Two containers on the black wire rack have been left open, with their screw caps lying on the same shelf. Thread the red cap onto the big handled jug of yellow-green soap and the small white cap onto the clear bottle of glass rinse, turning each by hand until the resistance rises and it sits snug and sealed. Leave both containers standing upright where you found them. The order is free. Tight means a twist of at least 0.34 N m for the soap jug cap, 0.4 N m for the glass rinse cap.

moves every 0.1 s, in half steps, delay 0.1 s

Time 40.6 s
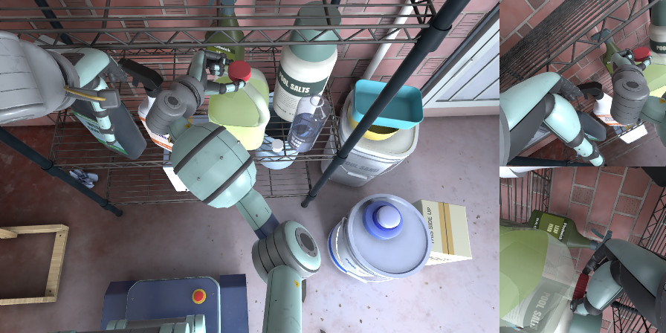C567 R495635363582541541456500590031t513516624i513579625m506545563r490543555e521632262 L448604321500600500505500400096t515512623i521394624m504394625r487393622e371575275

R514498489500426500500t501491500i501504500r500499505e618480456
R515496487502418501500t501498500i501500500m500500506r500499505e629456457
R515496487502420501500m500500506r500499505e622428467
R513496490502436501500r500499505e589424483
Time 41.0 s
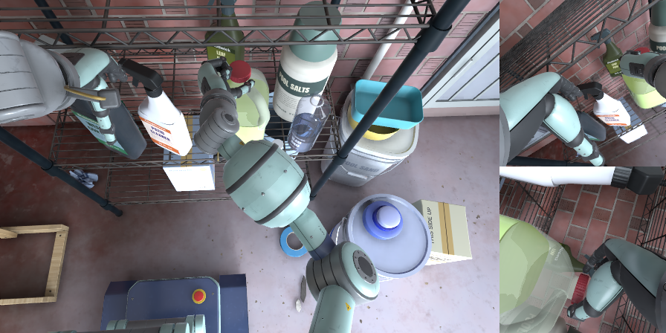C567 R496635362553540575418501557042t514507624i515585625m506544569r490542561e545629253 L448604321500600500505500400096t515512623i521394624m504394625r487393622e371575275

R513494495501454503500t500501500m500500503
R506498496499464502500t500501500
R506498496500468500500
R505498494500468500500
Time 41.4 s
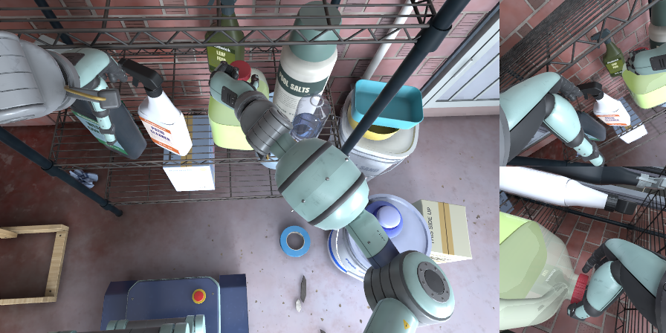C567 R497635362521540589403500523040t515509624i515584625m506544574r490541566e561615249 L448604321500600500505500400096t515512623i521394624m504394625r487393622e371575275

R500498491499472502500
R500496491499480502500
R502498495498488499500e495460522
R506498496499490497500e491500511
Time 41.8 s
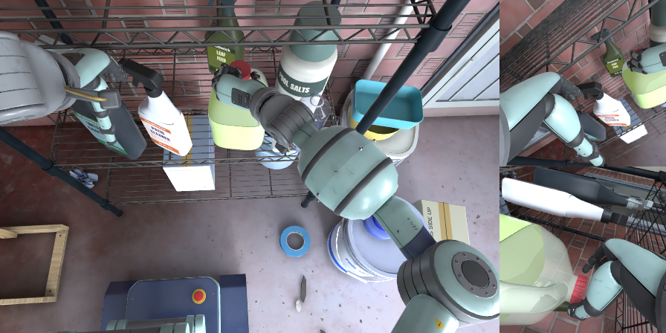C567 R497635361503541591400500504040t515509624i515584625m506544574r490541566e566600250 L448604321500600500505500400096t515512623i521394624m504394625r487393622e371575275

R501500494500486500500
R499498493500486500500
R500494496502486501500
R500498496500486500500
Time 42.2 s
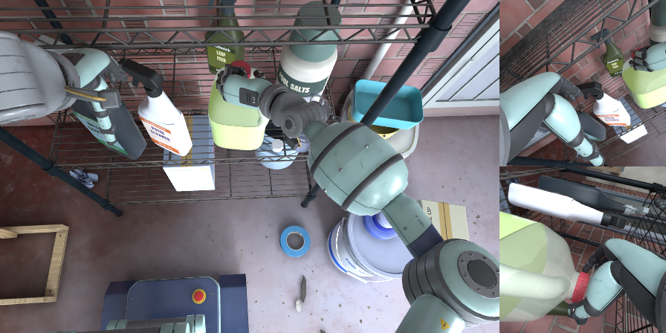C567 R499636362496541591400501495040t515509624i515584625m506544574r490541566e567600250 L448604321500600500505500400096t515512623i521394624m504394625r487393622e371575275

R500500496500486500500
R500498496500486500500
R502498496500486500500
R503498497500482500500
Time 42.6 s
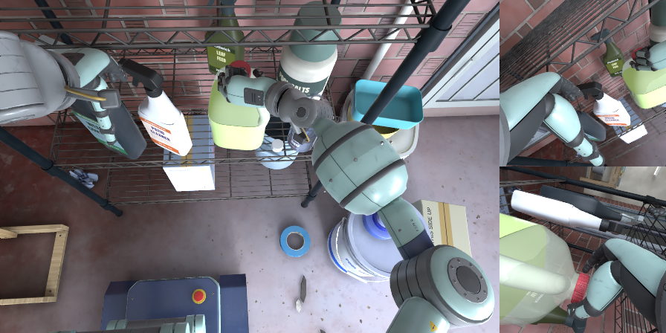C567 R499636361487541590401500485040t515509624i515584625m506544574r490541566e565606249 L448604321500600500505500400096t515512623i521394624m504394625r487393622e371575275

R505498498500470500500
R507500499500464500500
R503498497502474501500
hold
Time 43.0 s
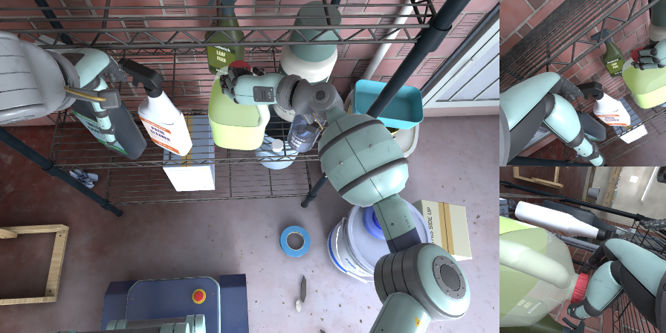C567 R499636361469541586406500466040t515509624i515584625m506544574r490541566e561611251 L448604321500600500505500400096t515512623i521394624m504394625r487393622e371575275

hold
hold
hold
Rt500502500i500498500
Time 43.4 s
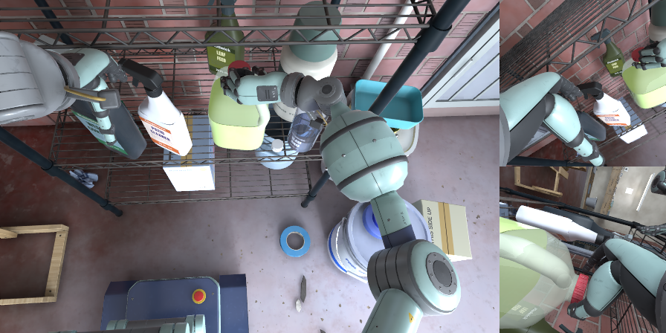C567 R499636361465540585408500462040t515509624i515584625m506544574r490541566e560611252 L448604321500600500505500400096t515512623i521394624m504394625r487393622e371575275

Rt500505500i500495500
Ri500495500
Rt500504500i500495500
Rt500504500i500495500
Rt500499500i500495500
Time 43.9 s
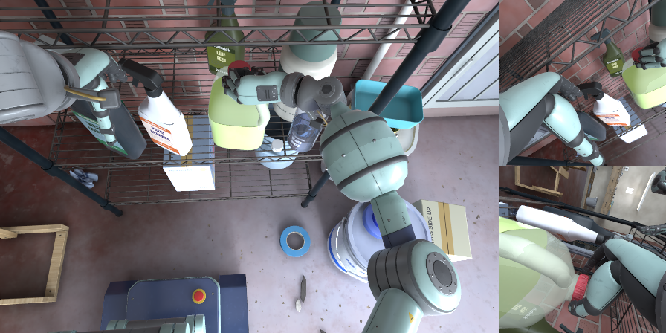C567 R499636361465540585408500462033t515513624i515579625m506544574r490541566e560611252 L448604321500600500505500400096t515512623i521394624m504394625r487393622e371575275

Ri500495500
Rt500501500i500499500
Rt501515499i501487498m500500498r500500499
Rt502527495i503476494m500500497r500500497
R501498498500504500500t503532492i504470490m500500497
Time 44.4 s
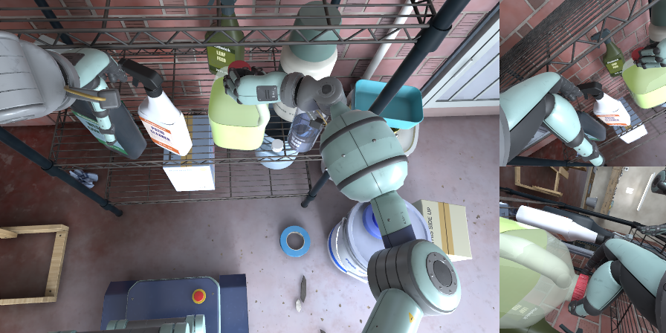C567 R499636361465540585408500462030t515514624i515575625m506544574r490541566e560611252 L448604321500600500505500400096t515512623i521394624m504394625r487393622e371575275

R497498497500514500500m500500497r500500497
R495498498500528500500t503532491i504468489m500500497r500500497
R493498497500536500500m500500497
R492498499500540500500i503469490m500500497r500500497e511466505
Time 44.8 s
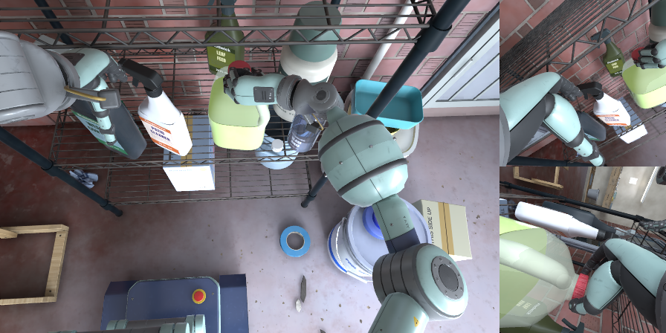C567 R499636361474541588404500471027t515516624i516573625m506544570r490541562e562611250 L448604321500600500505500400096t515512623i521394624m504394625r487393622e371575275

R492498499500536500500m500500497r500501497e506454516
R495496498501524498500e498460519
R493494497500514500500m500500497r500501497
R492496494499512502500
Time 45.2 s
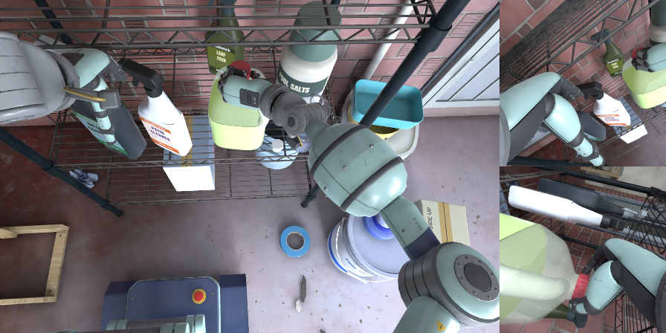C567 R498636361495540591400500495027t515517624i515574625m506544566r490541558e567601249 L448604321500600500506500400096t515512623i521394624m504394625r487393622e371575275

R493498492498512499500e486500516
R492498494498512499500m500501498r500501499e485512513
R491498496499512502500e483518514
R491498496502512501500e482526512
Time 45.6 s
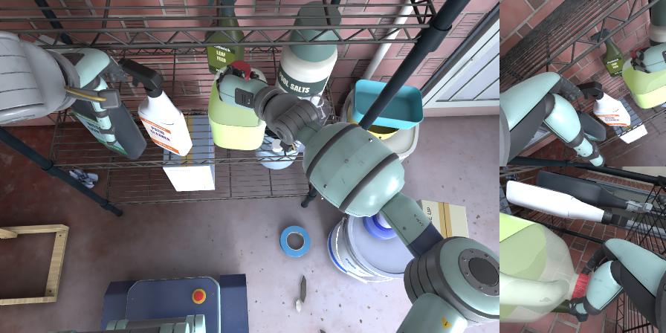C567 R498636361503541591400501503027t515516624i515574625m506544564r490542556e567599250 L448604321500600500505500400096t515512623i521394624m504394625r487393622e371575275

R493498497502514501500
R492498499500520500500
R492498499500530500500
R491498500500538500500
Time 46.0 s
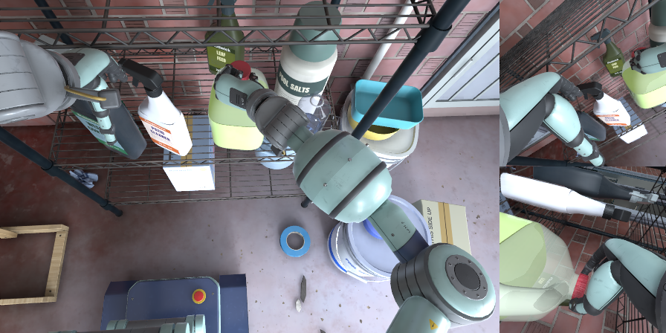C567 R498636361513541590401500514028t515516624i515573625m506545562r490543556e565607249 L448604321500600500506500400096t515512623i521394624m504394625r487393622e371575275

R490500502500546500500
R490500502500554500500
R491498505500558500500
R491498505500556500500
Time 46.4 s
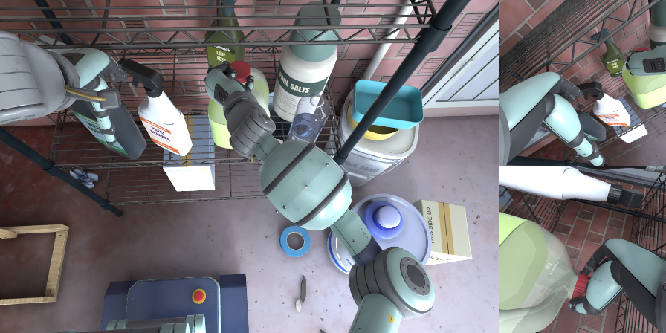C567 R497635362540541582410500544028t515516624i515574625m506545562r490543556e554622251 L448604321500600500506500400096t515512623i521394624m504394625r487393622e371575275

R493498506500556500500
R493498506500556500500
R493498506501556498500
R496500505501554498500
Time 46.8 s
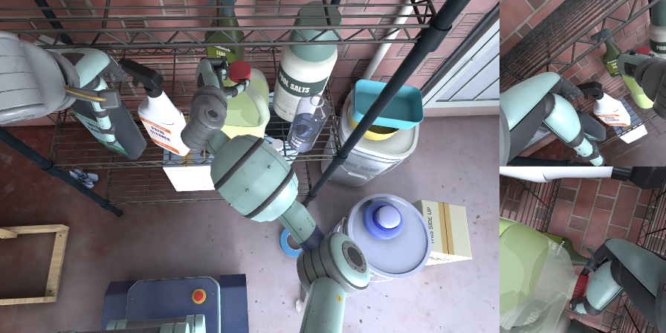C567 R496635363569541559435500576028t515517624i515574625m506545562r490543556e535630259 L448604321500600500505500400096t515512623i521394624m504394625r487393622e371575275

R497498503500548500500
R497498501500540500500
R498498499500524500500t502531492
hold
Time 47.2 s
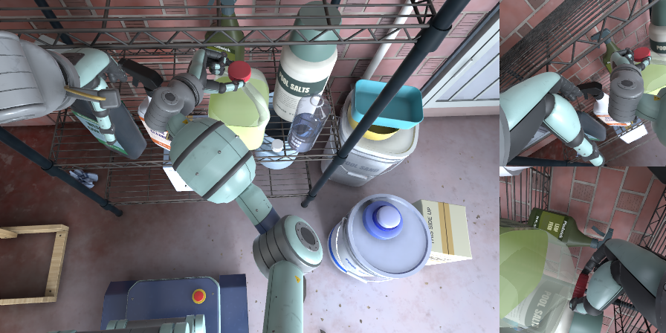C567 R496635364585541532465500594027t515517624i515574625m506545562r490543556e518629265 L448604322500600500506500400096t515512623i521394624m504394625r487393622e371575275

hold
R501496494t502526494i504472492
R501496494500498500500t501511498i502488498
R501496494500494500500t500499500i500499500
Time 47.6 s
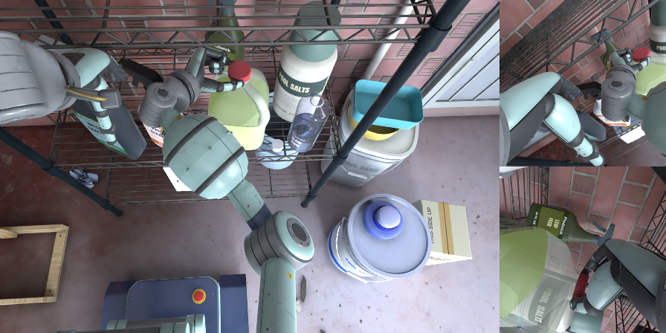C567 R496635364586541529468499595027t515518624i515575626m506545562r490543556e516629266 L448604322500600500505500400096t515512623i521394624m504394625r487393622e371575275

R501496494501492498500i499500500
R501498494501490498500t500499500i500499500
R501498494500484500500t500499500i500499500
R503498493500470500500t499497500i500501500
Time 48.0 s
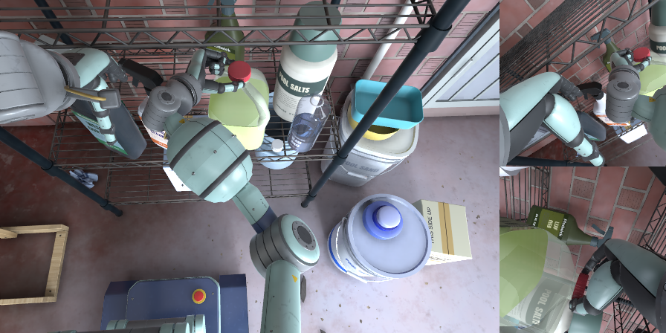C567 R495635363585540534463499593030t515516624i515578626m506545562r490543556e518629265 L448604321500600500505500400096t515512623i521394624m504394625r487393622e371575275

R507498490500456500500t499494500i500505500m500499502r500499502
R512498488500440500500t500492500i500508499m500499506r500499505e597494464
R513498486500426500500t500495500i500506499m500500507r500497506
R515498487500418500500m500500506r500498506
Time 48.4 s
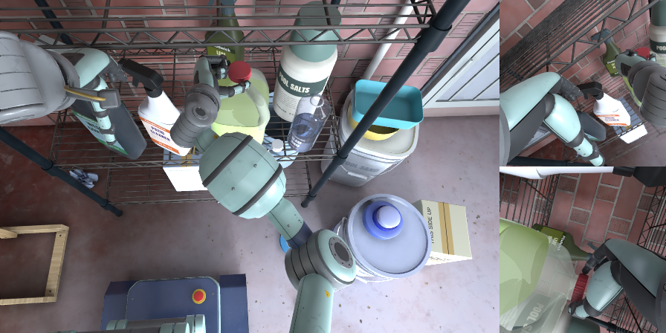C567 R496635363568540561433500574039t514510624i515583625m506544566r490542559e533631259 L448604321500600500505500400096t515512623i521394624m504394625r487393622e371575275

R514498489500418500500m500500506r500499505
R513496490501436503500r500500504
R511496494501456503500i500499500m500500503
R506498496500464500500
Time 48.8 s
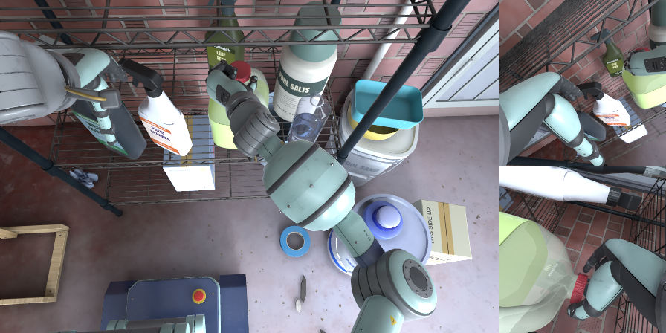C567 R497635362530541586405500532041t514509624i515585625m506544573r490540565e557620250 L448604321500600500505500400096t515512623i521394624m504394625r487393622e371575275

R504498495500464500500m500500501
R505498494499466502500
R500498491499474502500
R498498490500482500500e500428529
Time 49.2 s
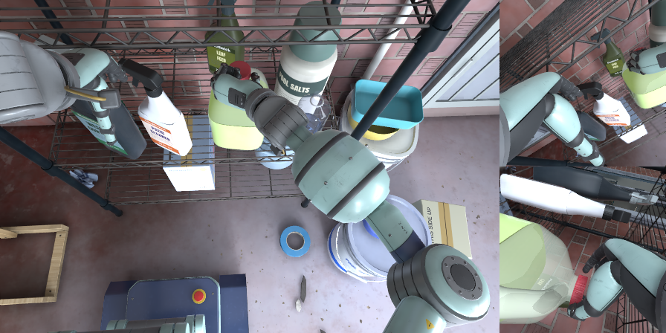C567 R497636362508541591400500508040t515509624i515584625m506544574r490540566e565607249 L448604321500600500506500400096t515512623i521394624m504394625r487393622e371575275

R501500492500488500500e496448524
R508498497500492500500e490496513
R502500495498490499500e484536506
R497498492500486500500
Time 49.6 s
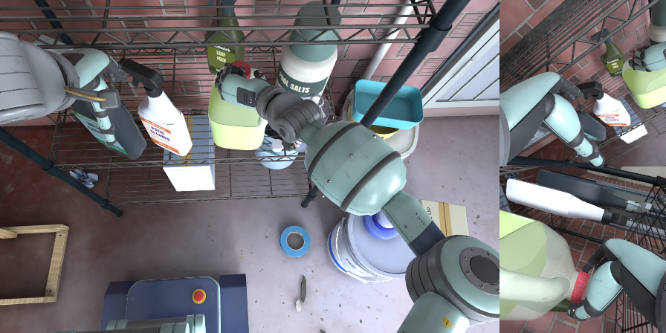C567 R499636362500541591400500500040t514509624i515584625m506544574r490540566e567598250 L448604321500600500505500400096t515512623i521394624m504394625r487393622e371575275

R498498495500486500500
R500496496500488500500
R500498496500488500500
R502498496500488500500
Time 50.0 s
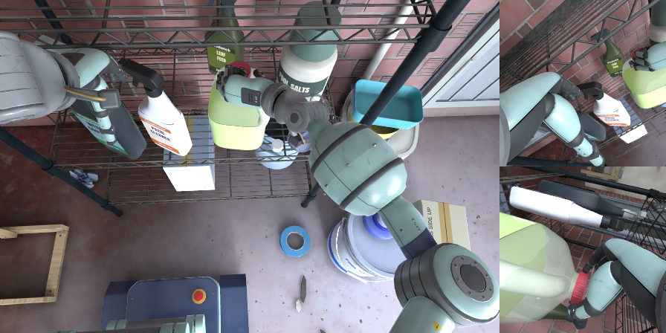C567 R499636362492541591400500491040t514509624i515584625m506544574r490540566e566604249 L448604321500600500505500400096t515512623i521394624m504394625r487393622e371575275

R502498496500488500500
R502498496502488501500
R502498496502484501500
R505500498500472500500
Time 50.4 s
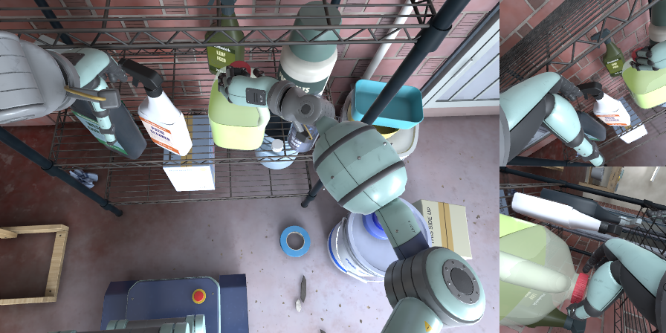C567 R499636361483540590402500481040t514509624i515584625m506544574r490540566e564608249 L448604321500600500505500400096t515512623i521394624m504394625r487393622e371575275

R509498500500462500500
R505498498500472500500
hold
hold
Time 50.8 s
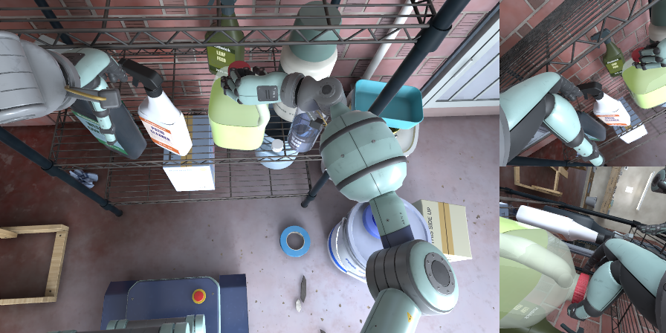C567 R499636362465541584408500462040t514509624i515584625m506544574r490540566e560612252 L448604322500600500505500400096t515512623i521394624m504394625r487393622e371575275

R500496496
Rt500502500i500497500
Rt500505500i500494500
hold
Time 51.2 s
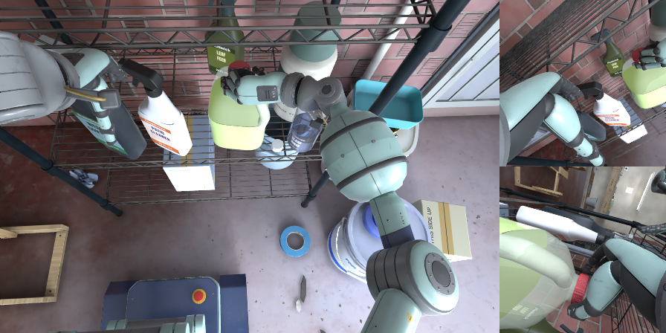C567 R499636361465541584407500462039t515509624i515583625m506544574r490540566e560612252 L448604321500600500505500400096t515512623i521394624m504394625r487393622e371575275

Rt500504500i500495500
Rt500504500i500495500
Ri500495500
Rt500499500i500496500
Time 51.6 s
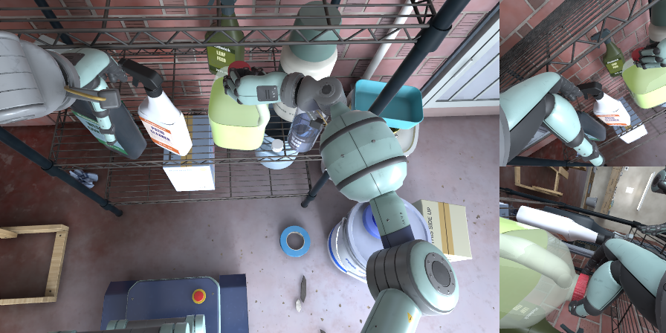C567 R499636361466541584407500462031t515513624i515576625m506544574r490540566e560612252 L448604321500600500505500400096t515512623i521394624m504394625r487393622e371575275

Rt501507499i501493499
Rt502525495i503477494m500500497r500501498
Rt504541488i506463487r500500497
R499498497500502500500t504544485i506459483m500500497
R497496497500512500500t505545484i508458482m500500497r500500497
R495496498500524500500m500500497r500500497e503494499
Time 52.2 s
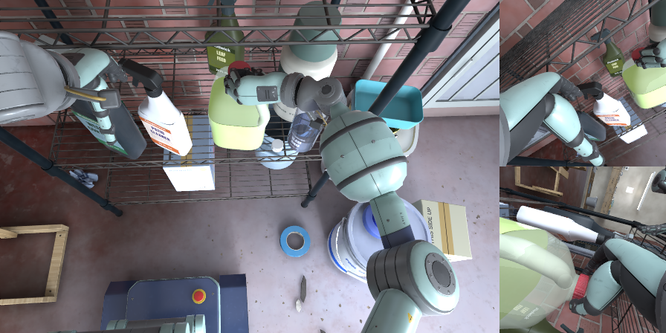C567 R499636361466541585407500463027t515516624i514573625m506544571r490540563e560612252 L448604321500600500505500400096t515512623i521394624m504394625r487393622e371575275

R492498499500536500500t504545484m500500497
R490498498500542500500i507458482m500500497r500501497
R492496499502536501500
R494496499502524501500m500500497r500501497
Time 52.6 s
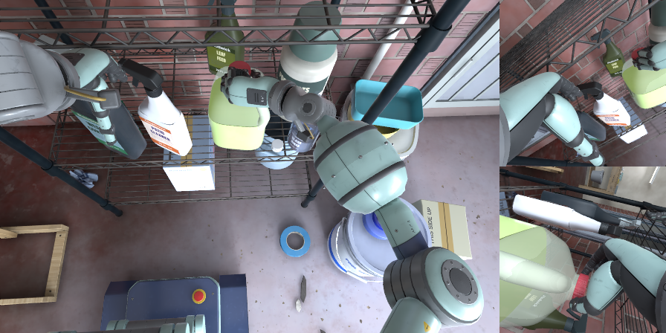C567 R498636361486541590401500485027t515517624i515573625m506544568r490541560e565607249 L448604321500600500505500400096t515512623i521394624m504394625r487393622e371575275

R493496497500516500500
R494496495498514499500m500500497r500501498
R492496494500512500500
R489498495500512500500
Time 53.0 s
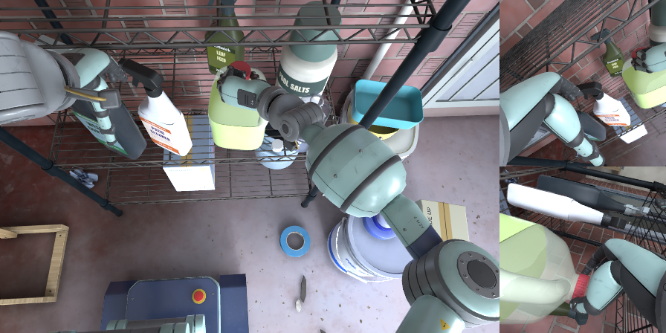C567 R498636361499541591400500499027t515517624i515573625m506544565r490542557e567599250 L448604321500600500505500400096t515512623i521394624m504394625r487393622e371575275

R489498495500514500500m500501499r500501499e479530513
R492498499500518500500
R491498500500524500500
R491498500500532500500
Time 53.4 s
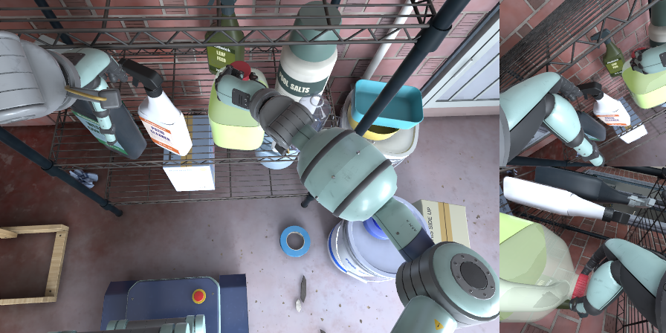C567 R498636361508541591400500509027t515517624i515573625m506544563r490543556e566604249 L448604321500600500505500400096t515512623i521394624m504394625r487393622e371575275

R491500500500538500500
R490500502500544500500
R492500503500548500500
R492500503500544500500
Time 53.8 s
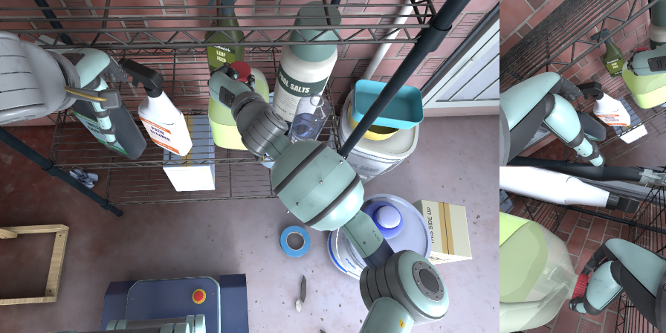C567 R497636362531541586406500534027t515517624i515573625m506545563r490543556e557620249 L448604321500600500505500400096t515512623i521394624m504394625r487393622e371575275

R495500502500534500500
R498500499500518500500
hold
hold
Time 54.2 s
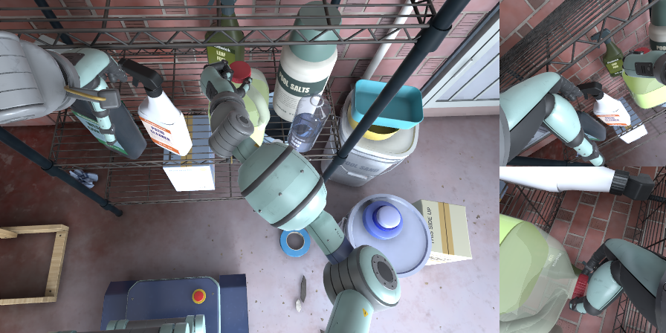C567 R496636362550540577416500555027t515517624i515573625m506545563r490543556e547627252 L448604321500600500506500400096t515512623i521394624m504394625r487393622e371575275

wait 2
R503500499
hold
R503498497500502500500
hold
R503500499
hold
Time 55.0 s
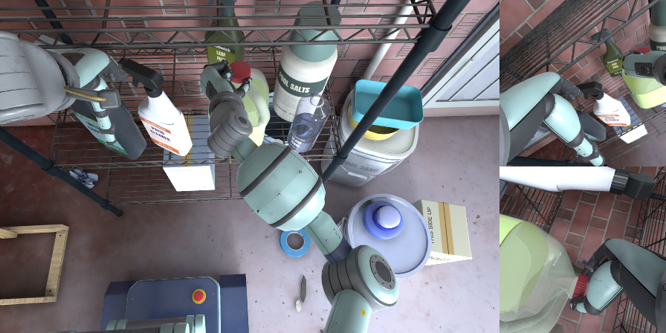C567 R496636362550540576417500555027t514517624i515574625m506545563r490543556e547628252 L448604321500600500505500400096t515512623i521394624m504394625r487393622e371575275

R500500500500516500500
R495502502498536499500
R496500500498534499500
R499500497500518500500
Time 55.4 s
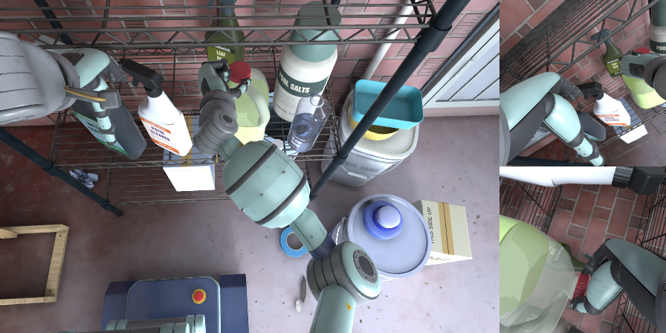C567 R496636362561541568426500567027t514517624i515574625m506545563r490543556e542630254 L448604321500600500505500400096t515512623i521394624m504394625r487393622e371575275

hold
hold
R499500497498516499500
R497502501498526499500
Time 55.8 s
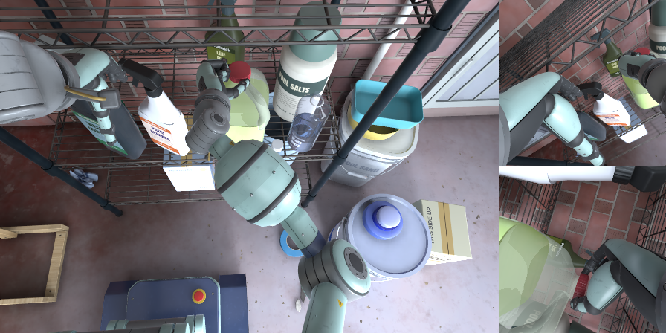C567 R496636362564540565429499570026t513519624i515575625m506545563r490543556e538631255 L448604321500600500505500400096t515512623i521394624m504394625r487393622e371575275

R498502499498522499500
hold
hold
hold
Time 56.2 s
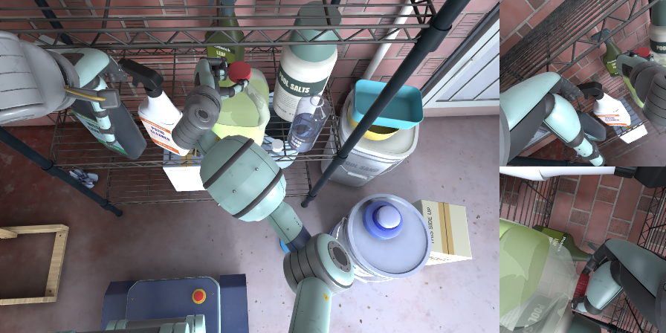C567 R496636363571541558437499578026t513519624i514575625m506545563r490543556e532632258 L448604321500600500506500400096t515512623i521394624m504394625r487393622e371575275

R499502497500516500500
R498502499498528499500
R498502499498522499500
Rt508542484
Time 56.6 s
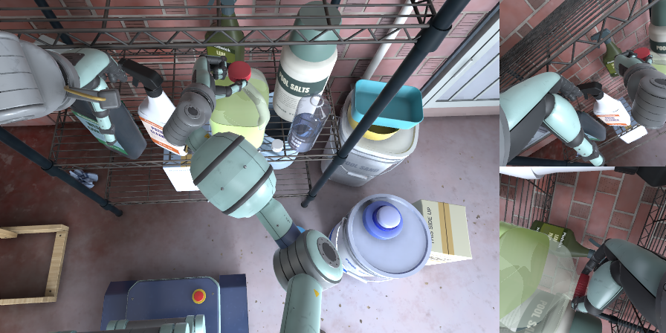C567 R496636363576541550446499584026t512519624i514574624m506545563r490543556e528633259 L448604321500600500505500400096t515512623i521394624m504394625r487393622e371575275

hold
R502502496498504499500
hold
Rt506533490i505466489
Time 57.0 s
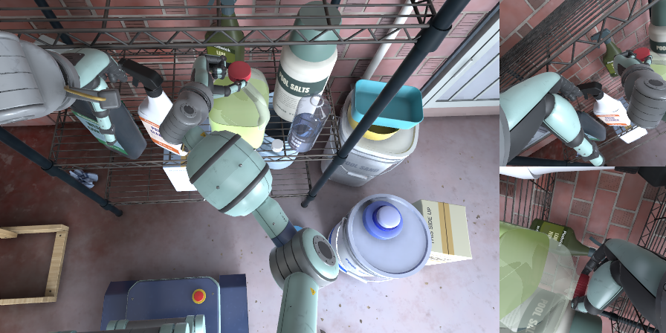C567 R495636363577541549447499585026t513519624i515574624m506545563r490543556e526633260 L448604321500600500505500400096t515512623i521394624m504394625r487393622e371575275

Rt502512498i502488498
Rt500499500i501500500
Ri500501500
Ri500501500
Rt500499500
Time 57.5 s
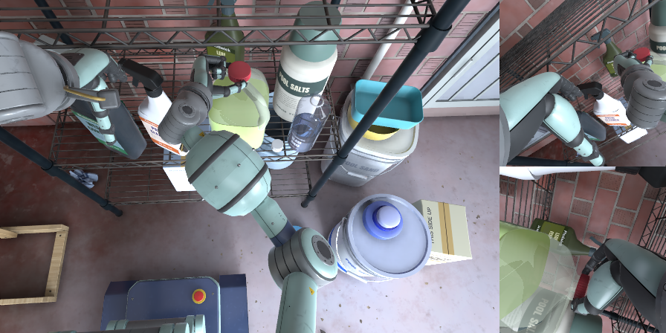C567 R495636362578541548447500585029t512517624i514577624m506545563r490543556e526633260 L448604321500600500505500400096t515512623i521394624m504394625r487393622e371575275

R503500497t501497500i501501500
Rt501494500i501506501m500499503r500499503
Rt501491500i501511501m500499507r500499505
Rt501494500i501512501m500498507r500499505
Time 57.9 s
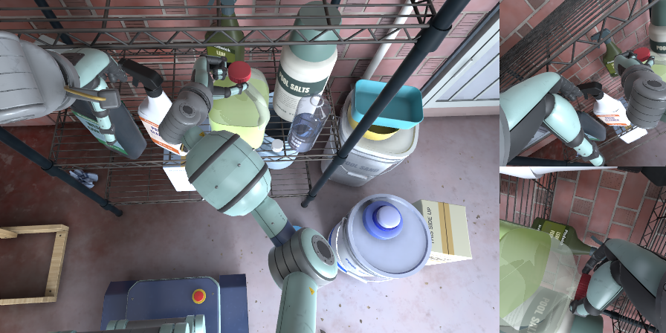C567 R496636362578541548448500585034t513513624i515581625m506544564r490543557e526633260 L448604321500600500505500400096t515512623i521394624m504394625r487393622e371575275

Rt501497500i500505500m500499507r500499505
Rt501500500i500499500m500500505r500499505
Ri500496500r500499504
Ri500496500m500501502r500499503
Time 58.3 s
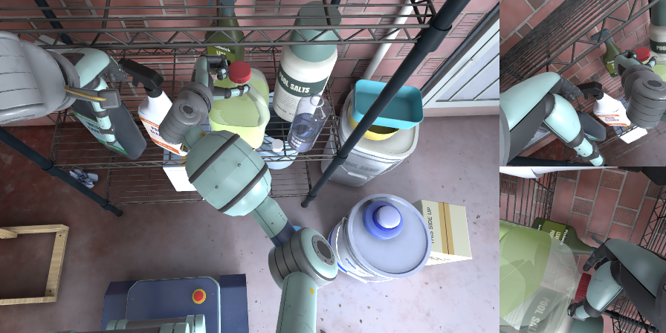C567 R496636362578541548448500585042t514509624i515588625m506543573r490541564e526633260 L448604321500600500505500400096t515512623i521394624m504394625r487393622e371575275

Ri500497500
hold
R495496496
R482484486
R467474470
